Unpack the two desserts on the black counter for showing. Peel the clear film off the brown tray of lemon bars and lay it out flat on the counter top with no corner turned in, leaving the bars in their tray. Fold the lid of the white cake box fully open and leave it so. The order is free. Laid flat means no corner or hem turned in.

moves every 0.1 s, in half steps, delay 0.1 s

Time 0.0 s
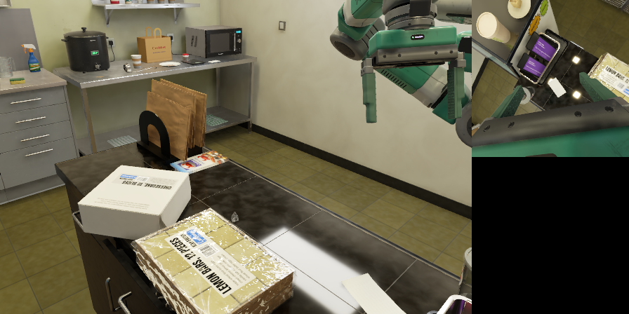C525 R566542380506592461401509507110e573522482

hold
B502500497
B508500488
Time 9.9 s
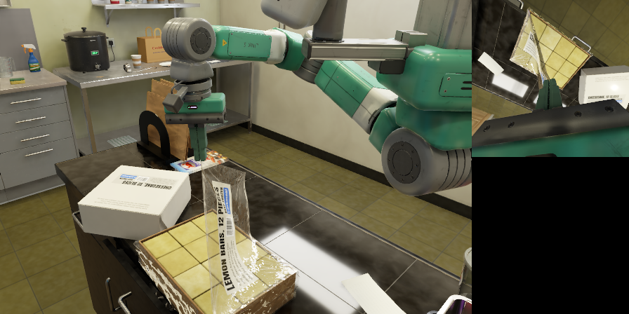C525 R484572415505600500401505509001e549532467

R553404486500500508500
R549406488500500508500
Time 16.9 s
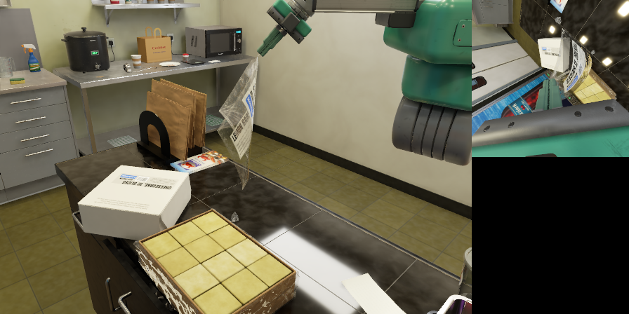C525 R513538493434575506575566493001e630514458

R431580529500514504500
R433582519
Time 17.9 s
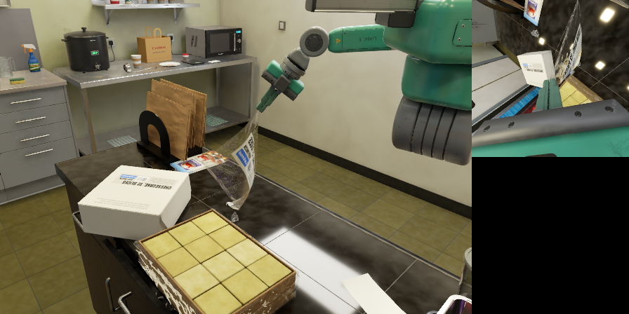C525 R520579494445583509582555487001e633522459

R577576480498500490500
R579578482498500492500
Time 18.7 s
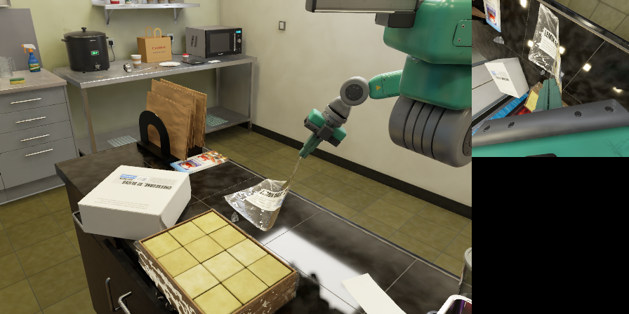C525 R552612486448585509584553487001e655535441

R573576485501500514500
R573576485503500516500
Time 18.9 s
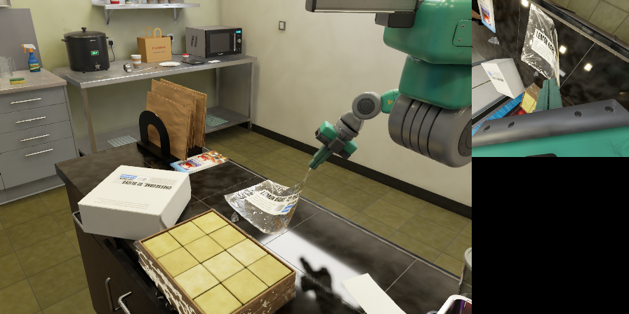C525 R559620484444582509581557487001e660543433

R569574483503500520500
R567574483503498522500e527540433
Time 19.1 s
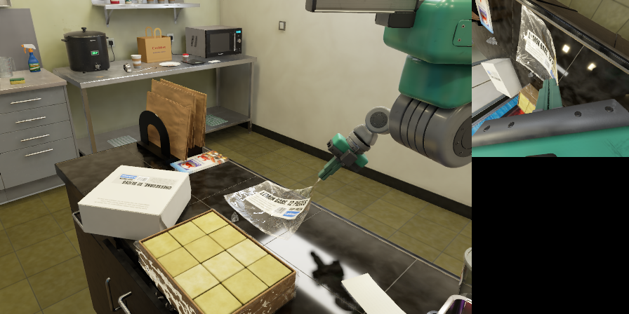C525 R567628483438578510577563488001e665552424

R567572483503496526500e513486469
R570568489505496526500e506476490
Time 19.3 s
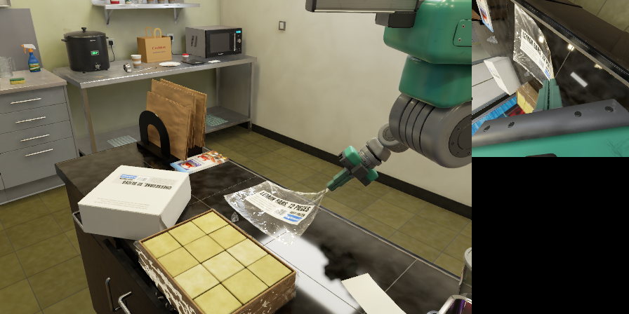C525 R573635481431571509571570490001e666552420

R562558491505498524500e502496496
R548548490503498522500e500512498
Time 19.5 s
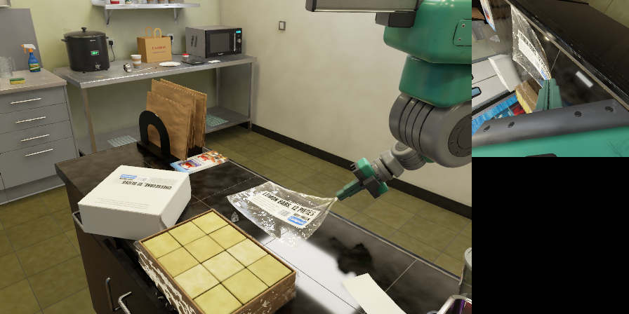C525 R580642479425565510564576491001e667552419

R542540492503498522500e498520500
R538538492503496520500e498530498
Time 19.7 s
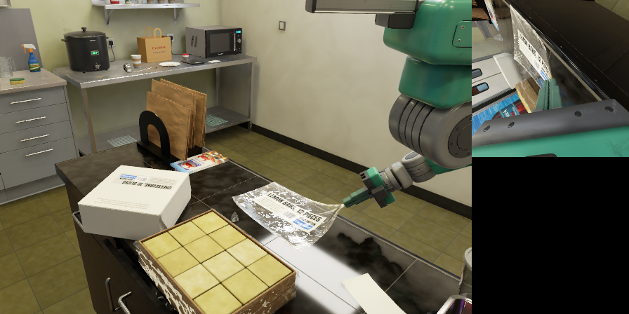C525 R585646479420559510558581492001e667554419

R534540490503496520500e496536500
R527536487503496520500e496540496
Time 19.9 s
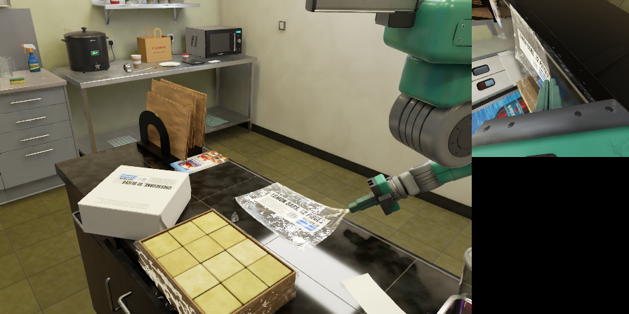C525 R589650478416553509552585494001e666558418

R507528482503498516500e496534496
R487518477500498510500e498520496
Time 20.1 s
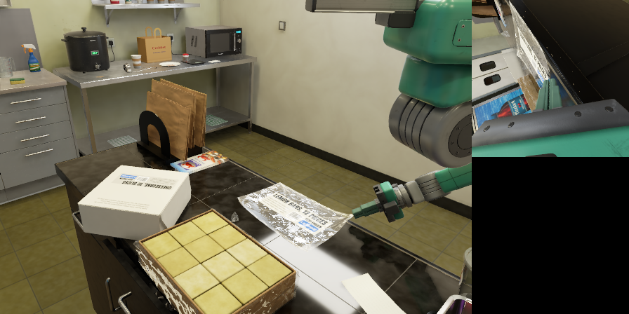C525 R590654476412547509547588495001e666562418

R483508485500498504500
R492502492500498502500
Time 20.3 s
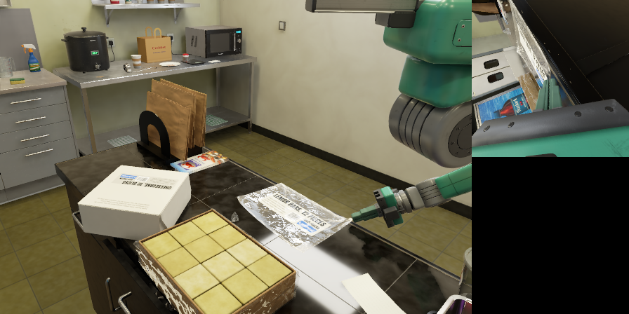C525 R588655474411545509545589496001e666563418

hold
hold
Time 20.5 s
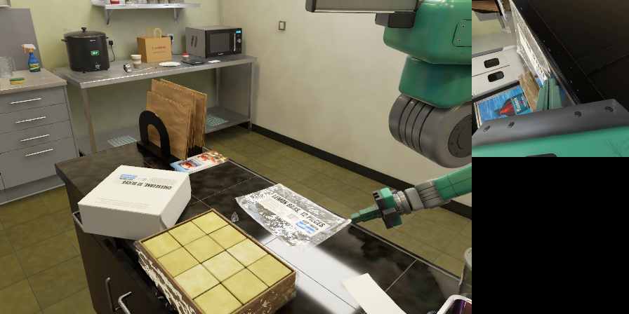C525 R588655474411545508545589496001e666563418

hold
hold
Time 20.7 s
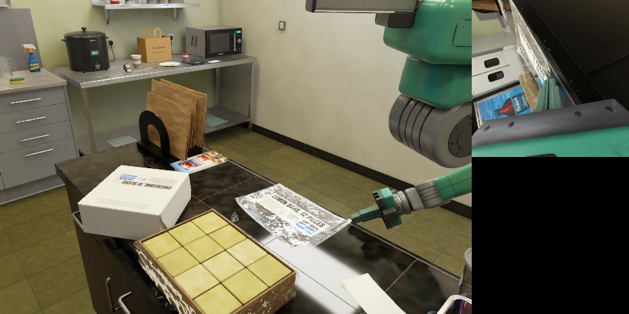C525 R588655474411545508545589496001e666563418

hold
R490500502500496500500
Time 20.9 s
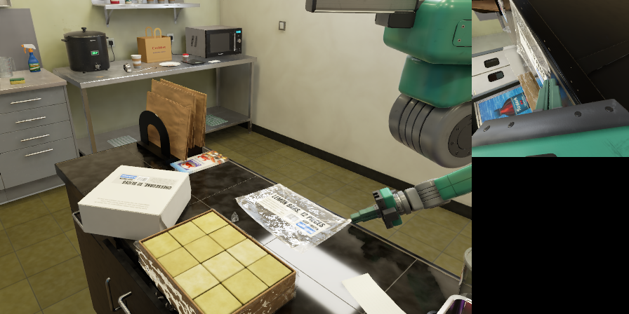C525 R588655474411545508545589496001e666563418

R482500503500492500500
R478500503500492500500
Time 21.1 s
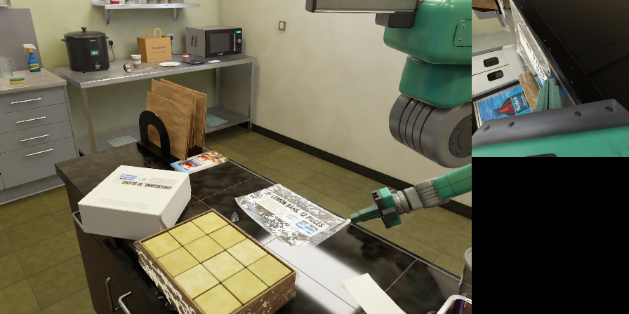C525 R586655474411545506545589497001e665563420

R484500501500494500500
R490500500500496500500
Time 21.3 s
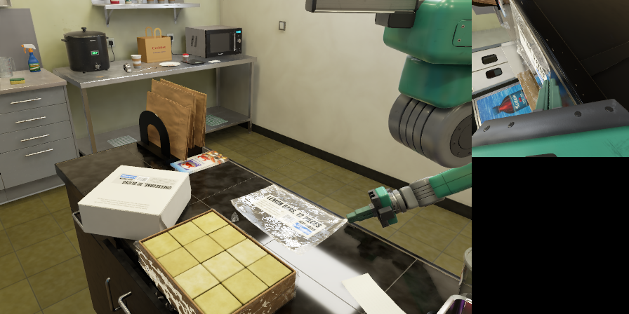C525 R584655474411545504545589498001e664563422

R496500500
hold
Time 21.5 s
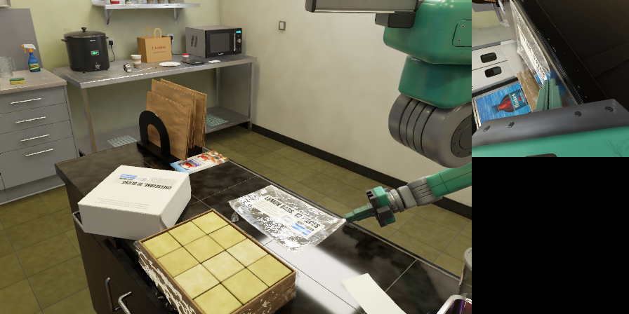C525 R584655474411545503545589499001e664563422

hold
hold
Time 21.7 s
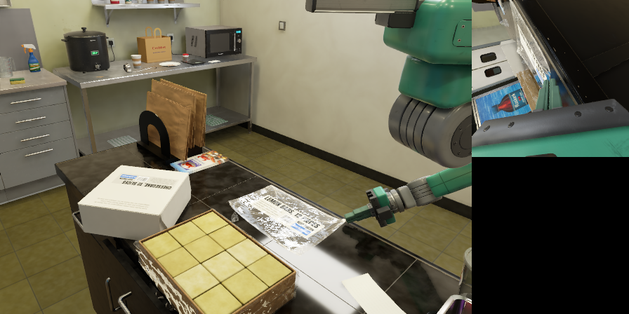C525 R584655474411545503545589499001e664563422

hold
R500500500500500500521
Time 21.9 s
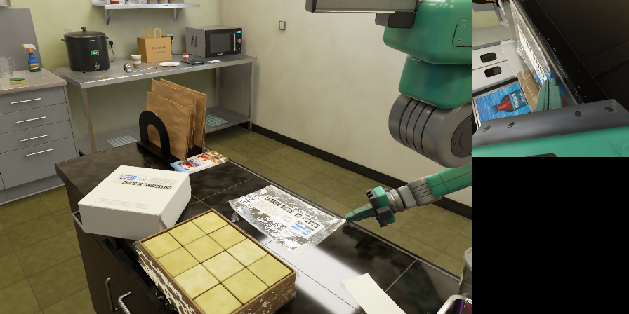C525 R584655474411545503545589499001e664563422

hold
hold
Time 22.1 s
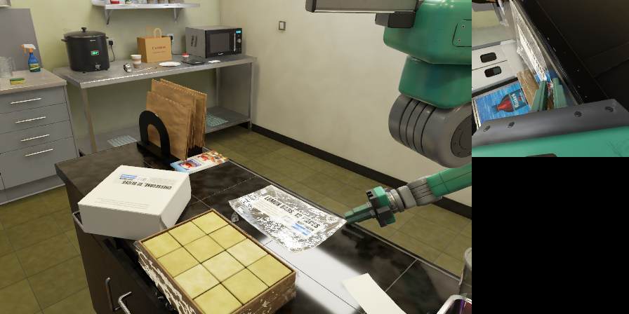C525 R584654474411545503545589499021e664563422

hold
R508498500
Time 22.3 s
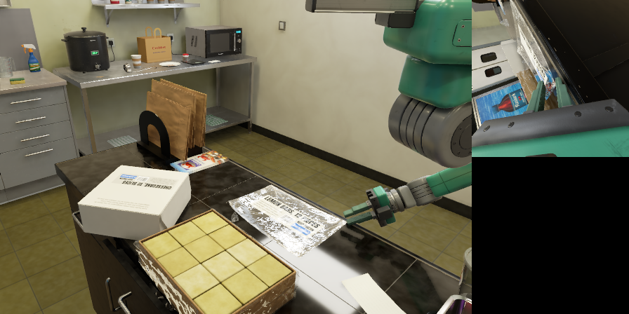C525 R584654474411545503545589499021e664563422

R520492497
R524474495
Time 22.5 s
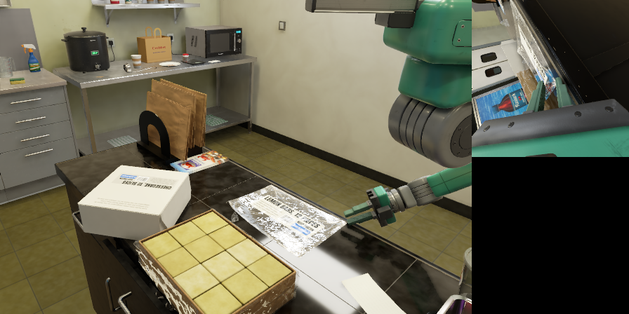C525 R586654474411545503545589499022e664562421

R514452497
R506434500
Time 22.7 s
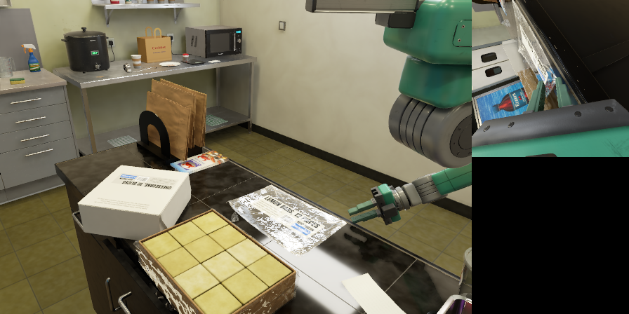C525 R587649473411545503545589499022e666558420

R502424500
R500428498e506438494
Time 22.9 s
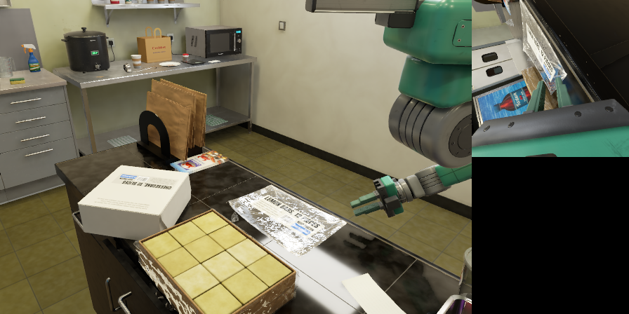C525 R588642473411546503546589499022e667552418

R500444500
R500466500e498468504
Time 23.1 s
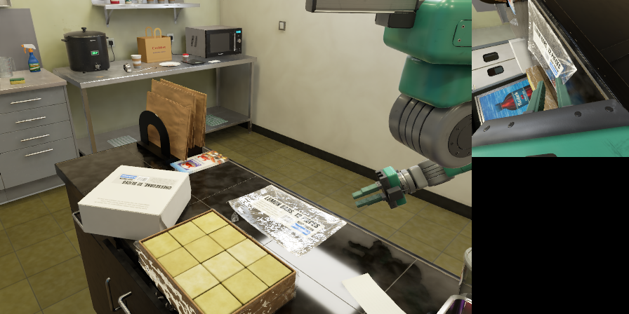C525 R588635473411546503546589499022e667546418

hold
hold
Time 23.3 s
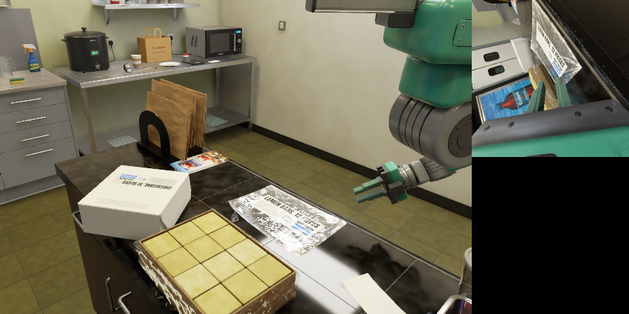C525 R588633473411545503545589499022e667544418

hold
hold
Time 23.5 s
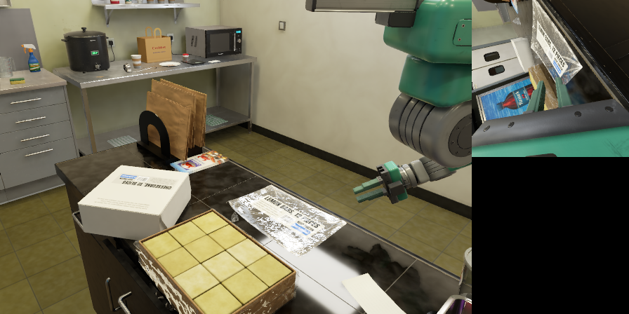C525 R588633473411545503545589499022e667544418

R476498507508494500540
R449498512516486499540
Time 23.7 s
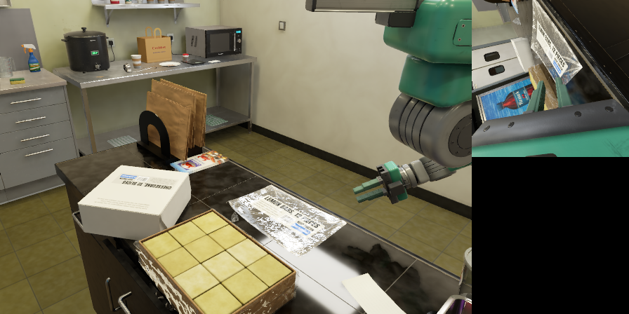C525 R586633474411545503545589501022e667544419

R419496520524476499540
R403498523530470499527
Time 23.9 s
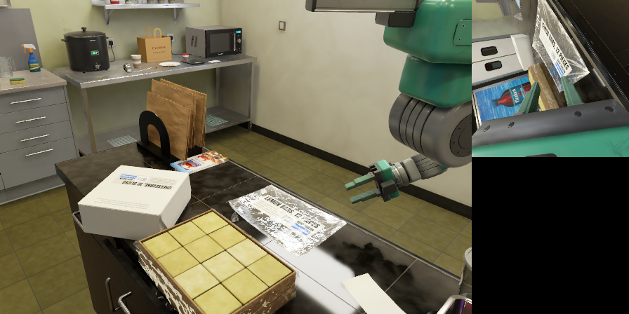C525 R578633476411546499545588512062e665546424

R391496527536466498500
R387496525538464498500
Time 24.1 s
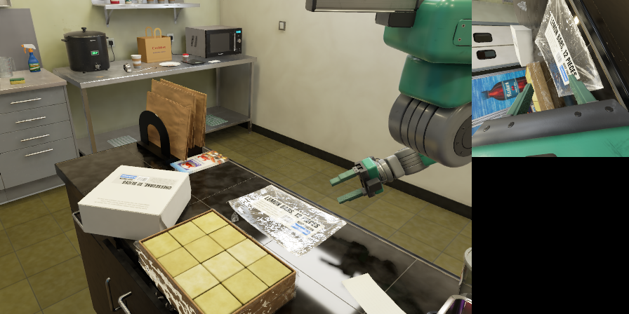C525 R567633478412546494543586528070e661549432

R389496527540462496500
R391498527540462496500
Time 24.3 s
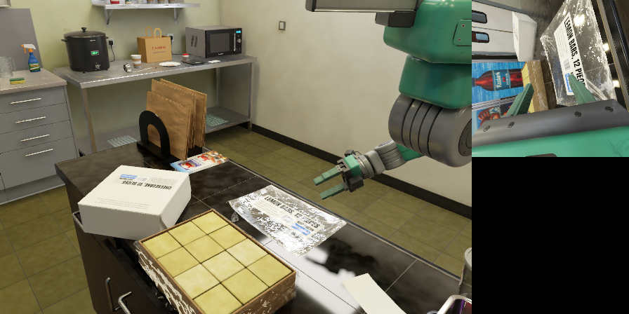C525 R556633481413549488539580546070e656551441

R389498527542462498500
R391498527542462498500
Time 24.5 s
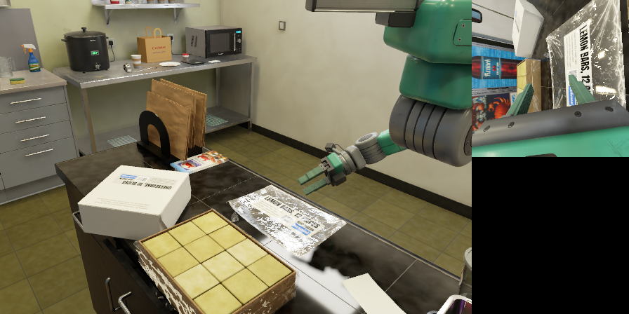C525 R544632484416551484532572562070e649552449

R393498527542460498500e416498580
R395496529544460498500e411492574
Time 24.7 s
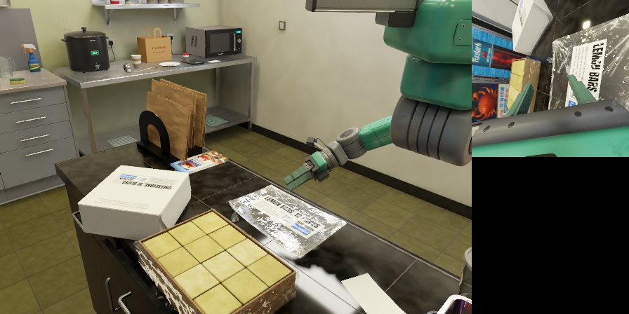C525 R533632487419555480522561576070e640552458

R395498527544460498500e405494568
R395498527542462498500e403494561
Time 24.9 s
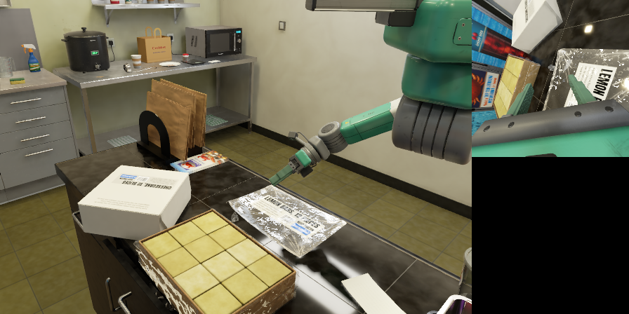C525 R522632489422559477510548587070e630551465

R393500529542462498500e393492557
R395498529542462496500e390488549
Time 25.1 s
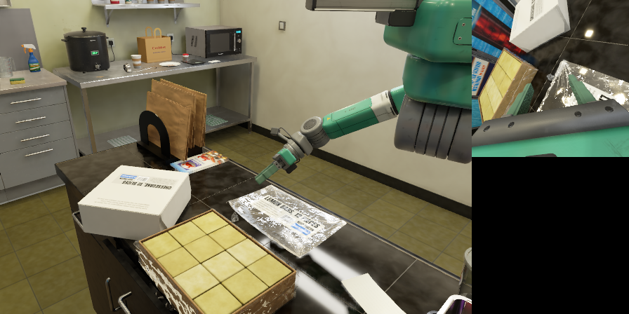C525 R511632492426563475498534594070e619551471

R393498529542462496500
R391498531542462498500
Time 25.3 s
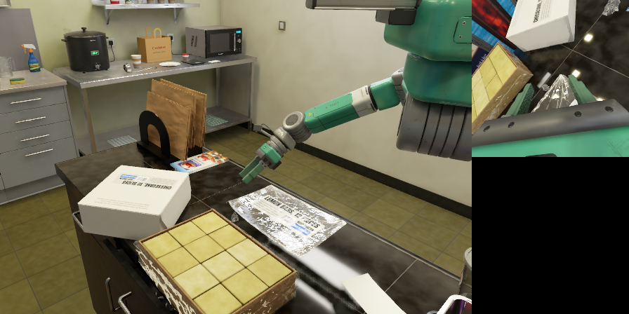C525 R500632495431567475484520597070e608550475

R391498531540462498500
R391498531540464498500
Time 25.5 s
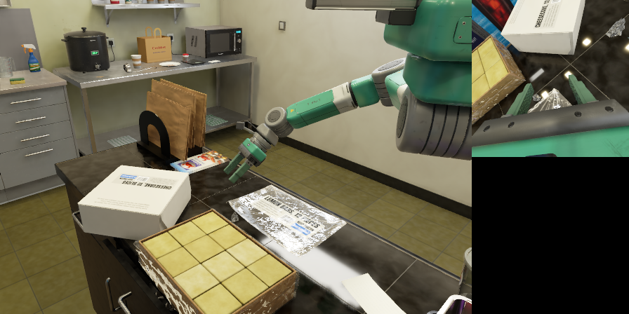C525 R488631499435571475470506595070e595551478

R395498531536468498500
R403500531532472499500
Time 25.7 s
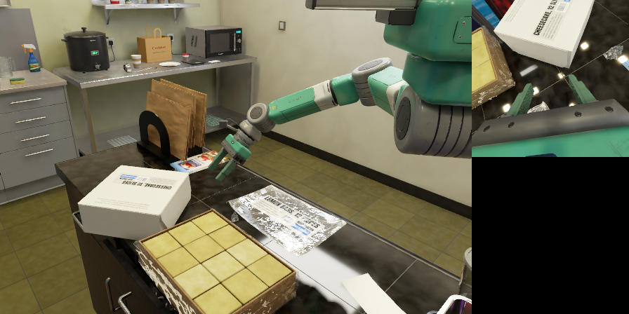C525 R477631502438575477459494591070e583551479

R421498526526478499500
R447500516518486499500
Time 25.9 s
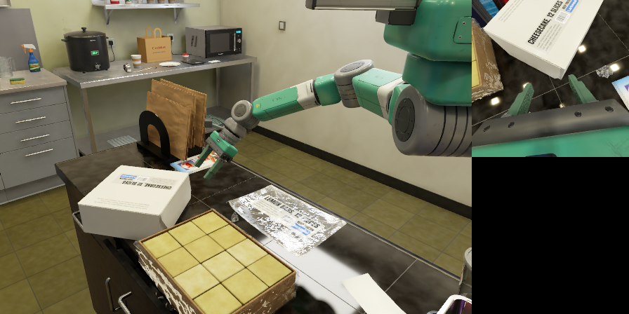C525 R468631504440577479451486586070e573553479

R476500509510494500500
hold
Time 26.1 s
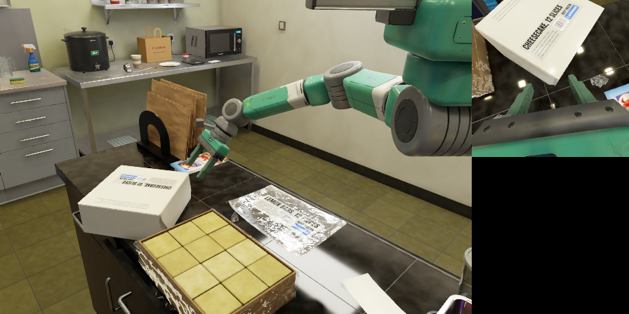C525 R465631505441578480448483584070e570553478

R502500502
hold
